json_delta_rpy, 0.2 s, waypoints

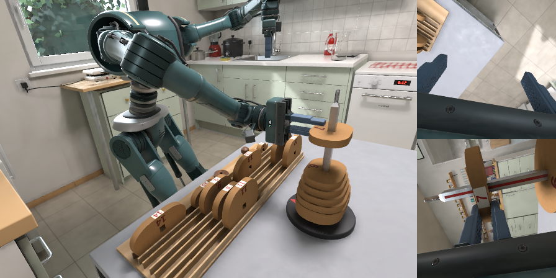R 604 -317 220, 92 -38 1, 0 -1 -100, 15. L 463 176 343, 0 0 -100, 0 100 0, 110. Base. Camera 517 -852 433, -29 86 -41, 96 28 -8

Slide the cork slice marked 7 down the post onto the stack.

{"right": {"position": {"x": 0.0, "y": 0.0, "z": -43.9}, "rotation": {"roll": 0.3, "pitch": 0.4, "yaw": 0.0}, "grip": 0.00}, "left": {"position": {"x": 0.0, "y": -0.1, "z": 0.0}}, "base": {"forward": -0.1, "left": -0.1, "turn_left": 0.0}}
